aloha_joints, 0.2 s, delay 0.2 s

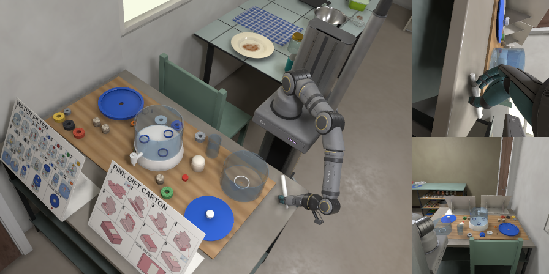R joints -59 79 -18 57 -12 89 92, 363 234 16, -52 -40 -76, 61 -80 0, 29, tips 13 19 104, 19 60 105, 6 60 105. Torso joints 578. Base. Camera 1314 358 1317, -57 -34 -75, -62 78 11
[-1.035, 1.386, -0.315, 0.993, -0.203, 1.549, 1.606, 0.36, 0.013, 0.019, 0.104, 0.019, 0.060, 0.105, 0.006, 0.060, 0.105, 0.578, 0.000, 0.000, 0.000]

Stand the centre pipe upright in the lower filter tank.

[-1.027, 1.410, -0.314, 0.952, -0.206, 1.582, 1.592, 0.31, 0.013, 0.022, 0.104, 0.020, 0.058, 0.105, 0.006, 0.057, 0.105, 0.578, 0.000, 0.000, 0.000]
